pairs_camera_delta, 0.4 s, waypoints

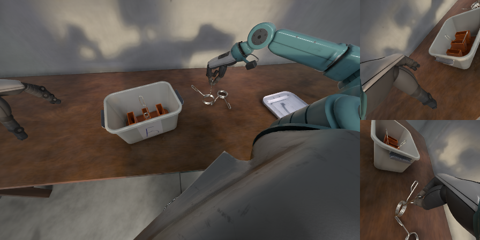R 146 -170 543, -2 58 82, -91 -34 22, 0, tips 15 42 124, 17 51 125, 7 43 69. L -376 -11 321, 0 58 81, -7 81 -58, 96, tips 15 12 123, 21 -106 124, 4 -106 125. Base. Head -40 54. Camera 490, 0 -58 -81

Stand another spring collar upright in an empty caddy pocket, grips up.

R: position x=-2 y=-60 z=-76 rotation rx=+0.5 ry=+3.2 rz=+5.4 thumb thumb_x=+1 thumb_y=+3 thumb_z=-1 index index_x=+1 index_y=-4 index_z=-1 middle middle_x=+0 middle_y=+0 middle_z=-1 | L: position x=+0 y=+0 z=+0 | base forward=+0 left=+0 turn_left=+0.0
